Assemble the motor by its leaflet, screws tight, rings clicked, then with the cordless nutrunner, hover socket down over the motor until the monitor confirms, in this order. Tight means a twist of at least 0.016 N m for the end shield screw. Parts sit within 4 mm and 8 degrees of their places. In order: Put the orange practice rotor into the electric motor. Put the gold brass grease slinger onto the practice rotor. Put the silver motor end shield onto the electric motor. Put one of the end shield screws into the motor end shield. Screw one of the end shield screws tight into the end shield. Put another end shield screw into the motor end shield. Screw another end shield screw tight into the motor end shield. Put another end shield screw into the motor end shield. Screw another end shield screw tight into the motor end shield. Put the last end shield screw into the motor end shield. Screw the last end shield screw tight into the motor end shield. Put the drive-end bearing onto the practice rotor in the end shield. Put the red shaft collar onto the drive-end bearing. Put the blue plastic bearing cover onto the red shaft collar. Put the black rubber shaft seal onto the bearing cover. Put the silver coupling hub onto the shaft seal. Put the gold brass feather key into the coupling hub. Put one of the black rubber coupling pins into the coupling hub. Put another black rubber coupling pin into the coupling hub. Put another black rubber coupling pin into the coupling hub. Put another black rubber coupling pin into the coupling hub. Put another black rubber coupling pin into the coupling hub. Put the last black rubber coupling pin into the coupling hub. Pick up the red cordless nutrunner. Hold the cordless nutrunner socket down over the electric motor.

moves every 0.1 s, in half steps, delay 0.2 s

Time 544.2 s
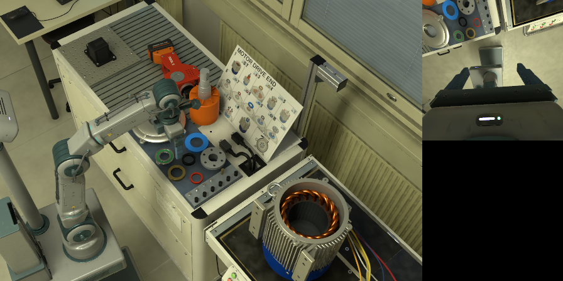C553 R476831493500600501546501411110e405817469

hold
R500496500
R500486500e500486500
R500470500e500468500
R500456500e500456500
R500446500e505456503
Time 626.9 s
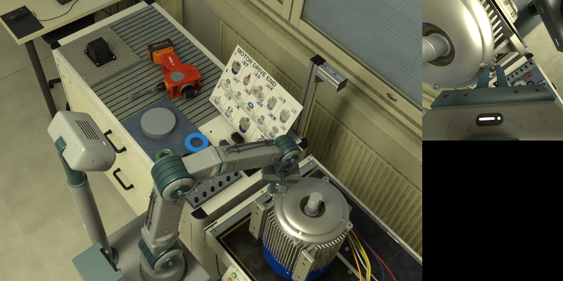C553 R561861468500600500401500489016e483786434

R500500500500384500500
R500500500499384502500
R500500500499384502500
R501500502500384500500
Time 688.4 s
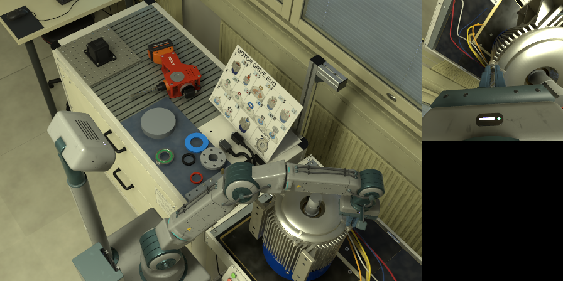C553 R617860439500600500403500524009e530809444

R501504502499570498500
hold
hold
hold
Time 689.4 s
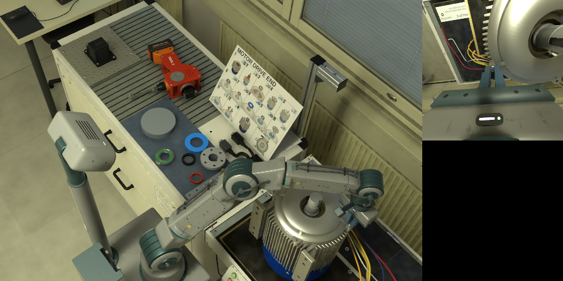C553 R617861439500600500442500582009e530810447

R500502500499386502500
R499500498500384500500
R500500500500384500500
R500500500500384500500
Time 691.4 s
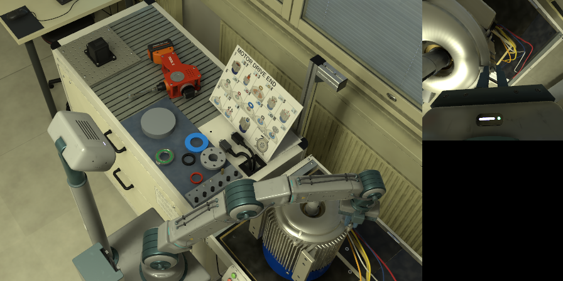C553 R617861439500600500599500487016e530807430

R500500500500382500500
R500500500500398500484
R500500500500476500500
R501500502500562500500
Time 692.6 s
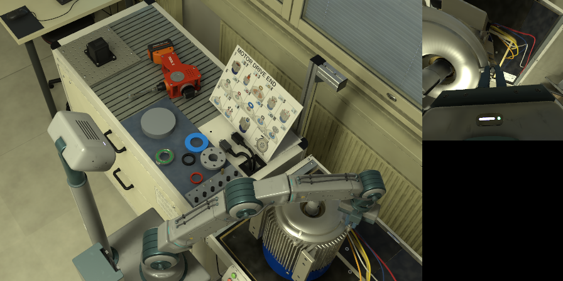C553 R617861439500600500585500448012e530807431

R501500502499616498500
R501500502499616498500
R501500502500616500500
R501500502500618500500
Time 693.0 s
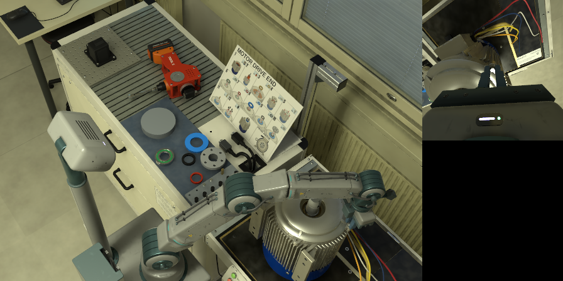C553 R617861439500600500519500402012e530807434

R501500502499618498500
R501500502499616498500
R500500500500616500500
R500500500500616500500
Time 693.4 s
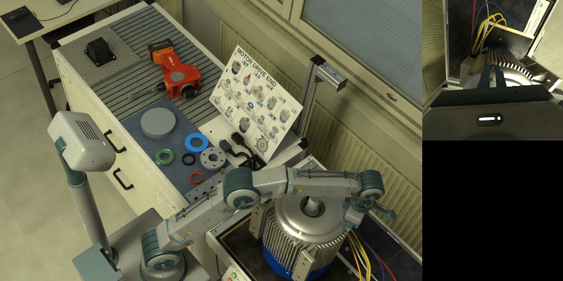C553 R617861439500600500439501421011e530808438

R500500500500616500500
R501500502499616498500
R501500502500616500500
R501500502500618500500
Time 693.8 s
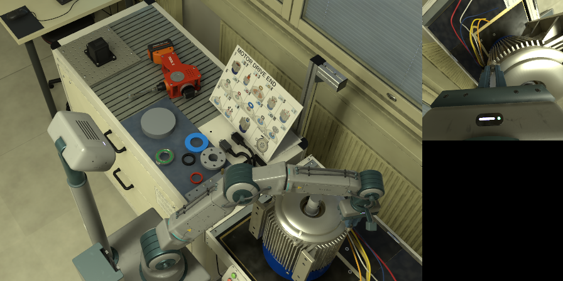C553 R617861439500600500400500491011e530809442

R501500502500618500500
R501500502499608498500
R501500502499570498500
hold
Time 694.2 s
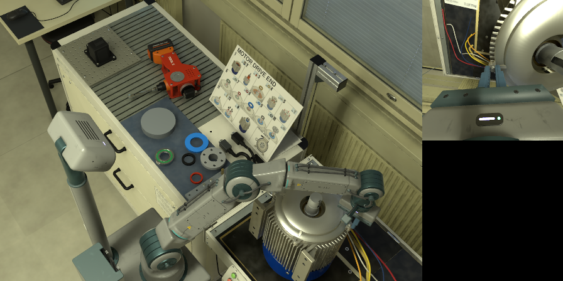C553 R617861439500600500427500568011e530810446

R501500502500504500500
hold
R501500502500492500510
R501500502500454500505
R500500500500410500500
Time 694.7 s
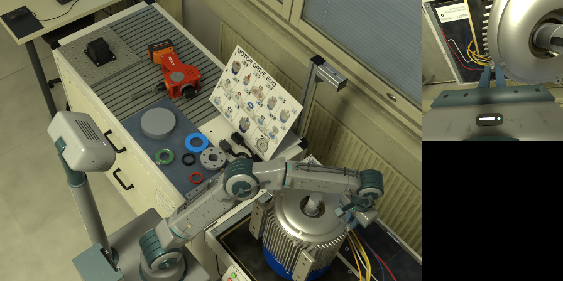C553 R617861439500600500443500582011e530810448

R499500498501388502500
R499500498501384502500
R500500500501384502500
R500500500500382500500
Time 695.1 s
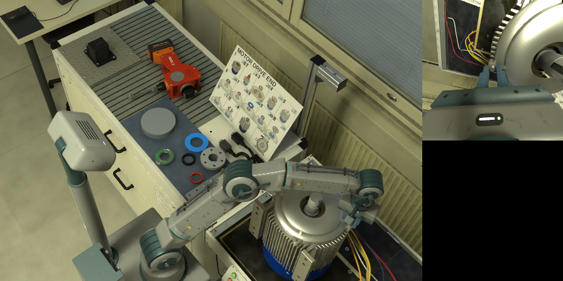C553 R617861439500600500409500543016e530810445

R499498498500382500500
R499500498501384502500
R500500500501384502500
R500500500500384500500
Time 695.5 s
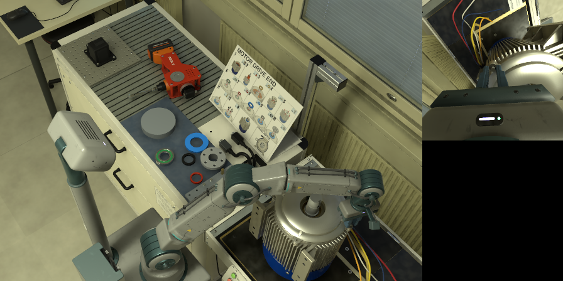C553 R617861439500600500408500461016e530808441

R500500500500384500500
R498500501501384502500
R500500500501384502500
R500500500500384500500
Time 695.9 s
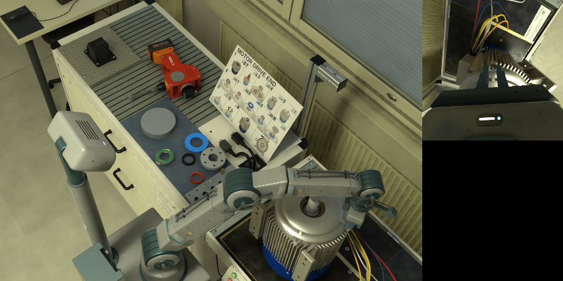C553 R617861439500600500467500406016e530808437

R500498500500384500500
R500500500500384500500
R500500500500382500500
R500500500500382500500
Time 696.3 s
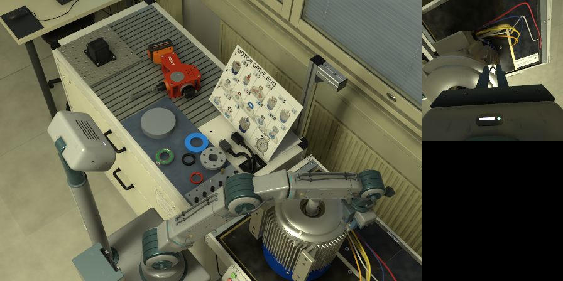C553 R617861439500600500548500412016e530807433

R500500500500384500500
R500500500501384502500
R500500500500384500500
R500500500500384500500
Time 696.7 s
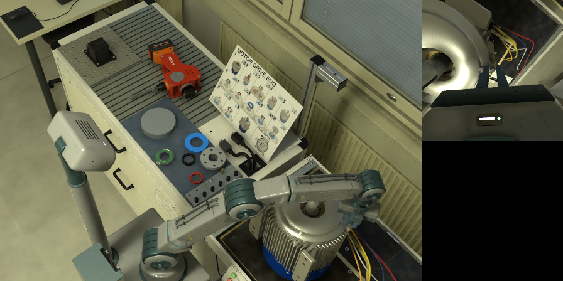C553 R617861439500600500597500477016e530807430

R500500500500384500500
R500500500500398500484
R499500498500476500500
R501500502500562500500
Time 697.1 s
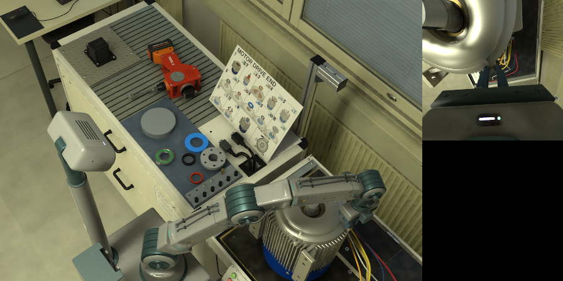C553 R617861439500600500582500557016e531808426

R501500502500608500500
R501500502499616498500
R501500502499618498500
R501500502500618500500
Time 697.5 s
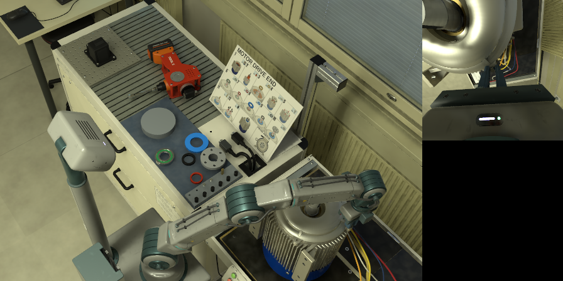C553 R617861439499600500592501539012e531808427

R501500502500616500500
R501500502499616498500
R501500502499616498500
R501500502500616500500
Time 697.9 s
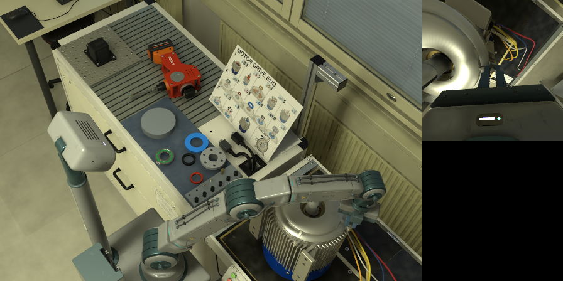C553 R617861439499600500590501457012e531808431

R501500502500616500500
R501500502499616498500
R501500502499618498500
R501500502499618498500
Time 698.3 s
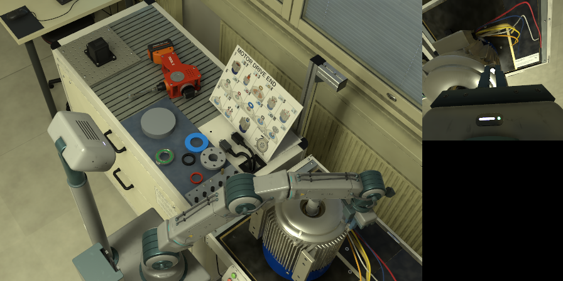C553 R617861439499600500529501404012e530808435

R501500502500616500500
R501500502500616500500
R501500502500616500500
R501500502499616498500
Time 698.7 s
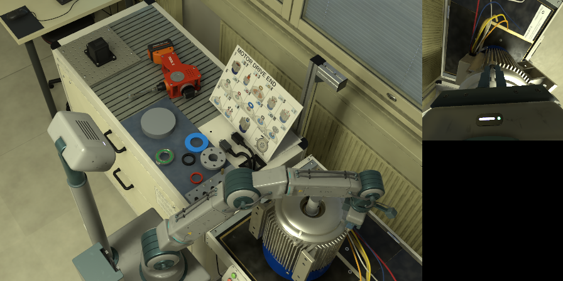C553 R617861439500600500448500415012e530808438

R501500502499616498500
R501500502499618498500
R501500502500618500500
R501500502500616500500
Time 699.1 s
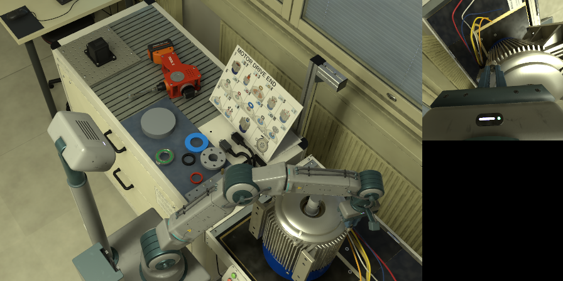C553 R617861439500600500402500481012e530808442

R501500502499616498500
R501500502499608498500
R501498502500570500500
R501498502500528500500
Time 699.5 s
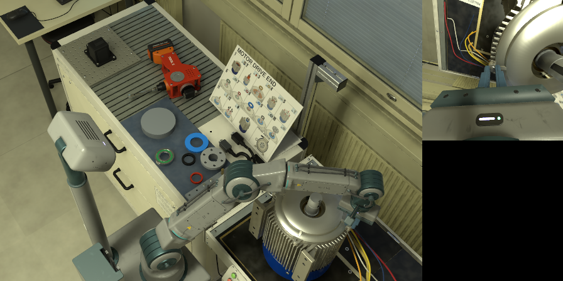C553 R617861439500600500420500561012e530810446

hold
hold
R501498502500452500510
R501500502500406500504
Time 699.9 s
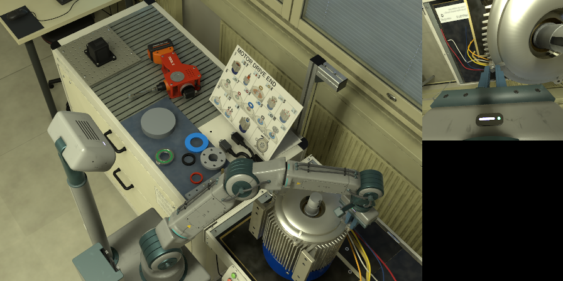C553 R617861439500600500443500582012e530811448

R498500499501384502500
R499500496501382502500
R499500498501382502500
R500500500500384500500
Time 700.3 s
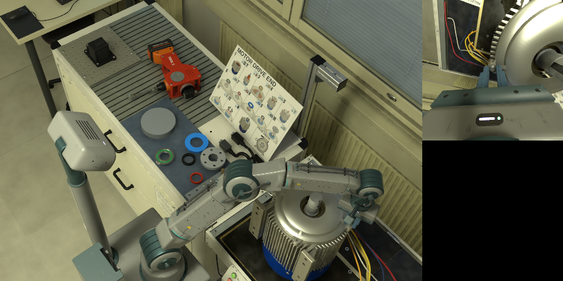C553 R617861440500600500410500543016e530810445

R500500500500384500500
R500500500500384500500
R500500500501384502500
R500500500501384502500
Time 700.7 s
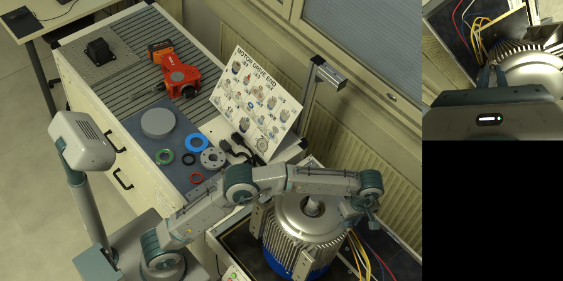C553 R617861439500600500408500461016e530808441

R500500500501384502500
R500500500500384500500
R500500500500384500500
R500500500500384500500
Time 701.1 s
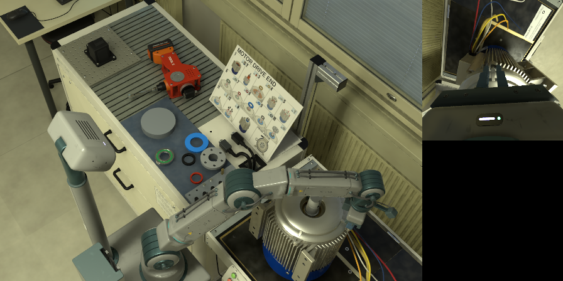C553 R617861439500600500467500406016e530808437

R500500500501382502500
R500500500501382502500
R500500500500384500500
R500498500500384500500
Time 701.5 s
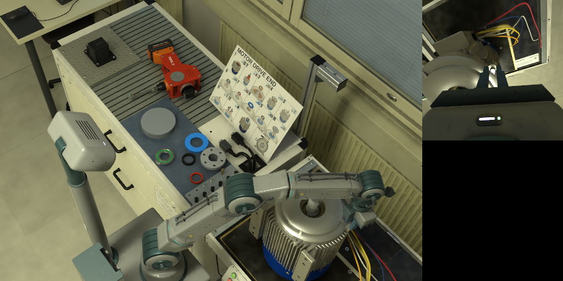C553 R617861439500600500548500412016e530808433

R500498500500384500500
R500500500500384500500
R500500500500384500500
R499500498500384500500
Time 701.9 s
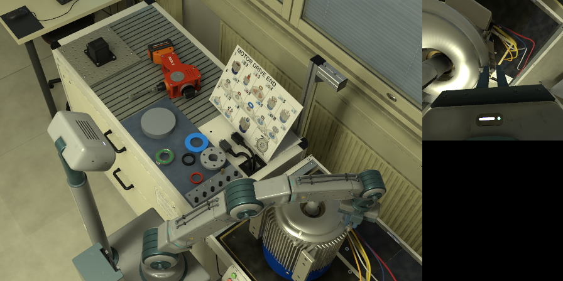C553 R617861439500600500597500477016e531808430

R500500500500384500500
R500500500500398500484
R500500500500476500500
R501500502500562500500
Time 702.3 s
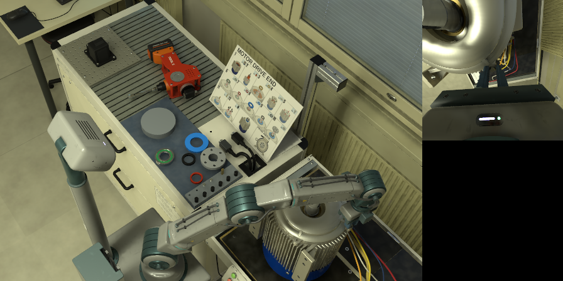C553 R617861439500600500582500557016e531808426

R501504502500608500500
R501504502500618500500
R501504502500620500500
R501504502500620500500
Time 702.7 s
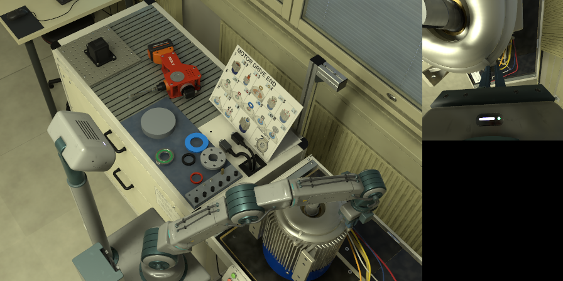C553 R617861439500600500592500540009e531808427

R501504502499618498500
R501504502500618500500
R501504502500620500500
R501504502500620500500
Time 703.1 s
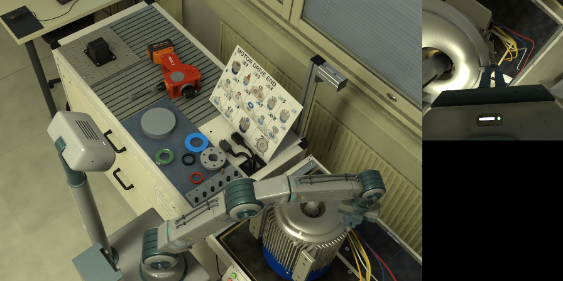C553 R617861439500600500591500458009e530807431

R501504502499620498500
R501504502500618500500
R501504502500618500500
R501504502500620500500
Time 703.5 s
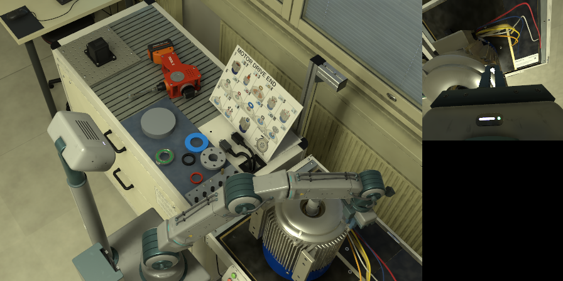C553 R617861439500600500530500404009e530808435

R501502502499620498500
R501502502499620498500
R501502502499618498500
R501502502500618500500
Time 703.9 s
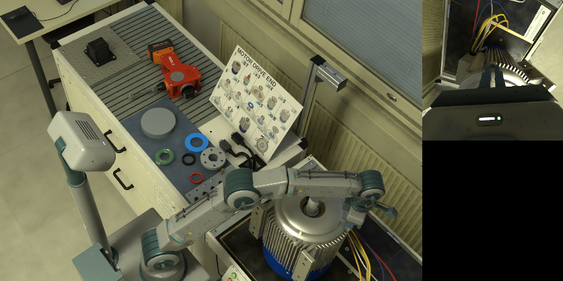C553 R617861439500600500449500414009e530808438

R501502502500618500500
R501502502499616498500
R501502502499616498500
R501502502500616500500
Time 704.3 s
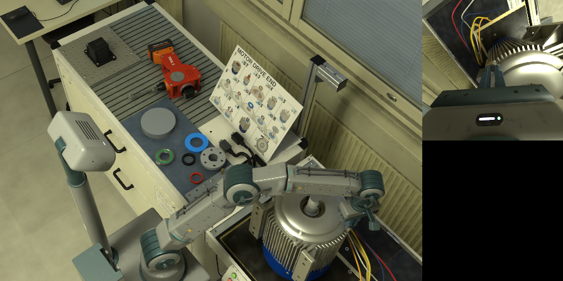C553 R617861439500600500402500481009e530809442

R501502502500618500500
R501502502499610498500
R501502502499570498500
hold
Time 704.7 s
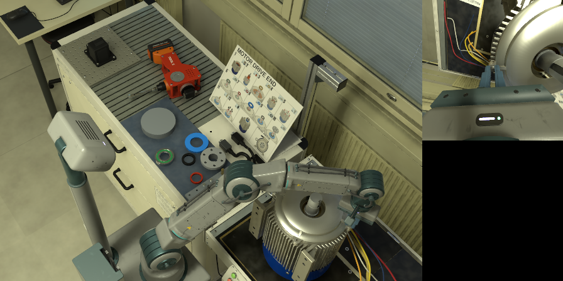C553 R617861439500600500420500560009e530810446

R501502502500504500500
hold
hold
R501502502500452500510
